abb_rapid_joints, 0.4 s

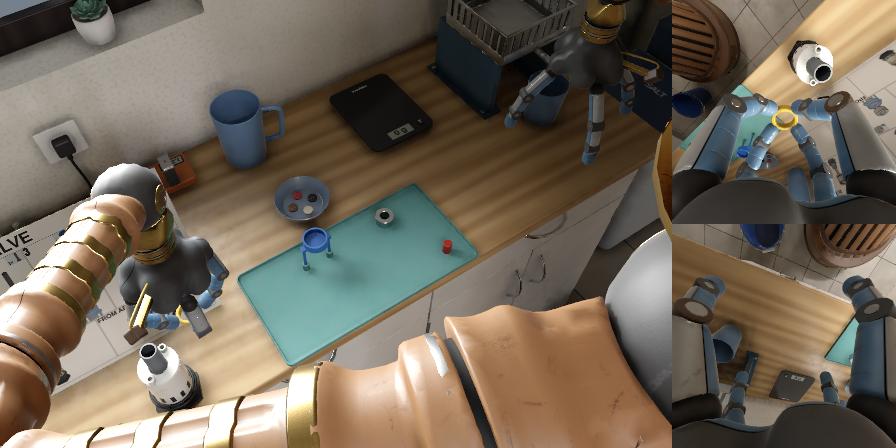R joints 99 61 -115 126 52 -89 -17, 425 -422 217, 0 0 -100, 64 77 0, 195, tips 0 -110 179, 109 0 179, 0 109 179, -109 0 179. L joints 57 80 -116 101 74 -67 -50, 629 328 220, 0 0 -100, 17 99 0, 35, tips 0 28 177, 26 0 176, 0 -27 176, -28 0 176. Torso joints 669. Camera 131 458 1050, 43 -39 -81, -72 -69 -5
T_ROB_R: MoveAbsJ [98.9,60.6,-114.9,125.5,52.3,-88.9,-16.6], vmax, fine, tool0;
T_ROB_R: g_MoveTo 195.4;
T_ROB_R: Set_thumb [0.0,-109.6,178.9];
T_ROB_R: Set_index [109.4,0.0,179.0];
T_ROB_R: Set_middle [0.0,109.4,179.0];
T_ROB_R: Set_ring [-109.4,0.0,179.0];
T_ROB_L: MoveAbsJ [57.4,80.2,-115.6,101.4,74.0,-67.1,-50.3], vmax, fine, tool0;
T_ROB_L: g_MoveTo 34.8;
T_ROB_L: Set_thumb [0.0,27.7,176.6];
T_ROB_L: Set_index [26.1,0.2,176.4];
T_ROB_L: Set_middle [-0.2,-26.7,176.2];
T_ROB_L: Set_ring [-28.2,0.3,176.3];
Set_torso [669.0];

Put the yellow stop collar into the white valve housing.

T_ROB_R: MoveAbsJ [98.8,60.6,-114.8,125.5,52.4,-89.0,-16.5], vmax, fine, tool0;
T_ROB_L: MoveAbsJ [61.6,82.7,-114.9,97.8,78.6,-66.2,-63.5], vmax, fine, tool0;
T_ROB_L: g_MoveTo 20.2;
T_ROB_L: Set_thumb [0.0,20.1,173.0];
T_ROB_L: Set_index [13.5,0.3,170.2];
T_ROB_L: Set_middle [0.0,-15.4,170.8];
T_ROB_L: Set_ring [-16.0,0.1,170.8];
Set_torso [667.9];
